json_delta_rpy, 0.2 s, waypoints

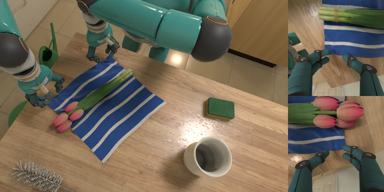R 575 -110 47, -1 0 -100, 94 -33 -1, 34, tips 0 -26 145, 12 25 147, -12 25 147. L 366 -30 53, 0 1 -100, 93 -36 -1, 33, tips 0 25 145, 12 -24 146, -12 -24 146. Base. Camera 688 223 614, -39 -9 -92, -40 91 8

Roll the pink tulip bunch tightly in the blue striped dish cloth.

{"right": {"position": {"x": -0.4, "y": 1.0, "z": -3.8}, "rotation": {"roll": 0.5, "pitch": 0.0, "yaw": 0.0}, "thumb": {"thumb_x": 0.0, "thumb_y": 0.6, "thumb_z": 0.4}, "index": {"index_x": 0.0, "index_y": 0.0, "index_z": -0.1}, "middle": {"middle_x": 0.0, "middle_y": 0.0, "middle_z": -0.1}}, "left": {"position": {"x": -5.9, "y": -5.1, "z": -8.0}, "rotation": {"roll": -0.5, "pitch": 0.1, "yaw": 1.5}, "thumb": {"thumb_x": 0.0, "thumb_y": 0.3, "thumb_z": 0.1}, "index": {"index_x": 0.0, "index_y": -0.2, "index_z": -0.4}, "middle": {"middle_x": 0.0, "middle_y": -0.4, "middle_z": 0.1}}, "base": {"forward": 0.5, "left": 0.3, "turn_left": 0.0}}
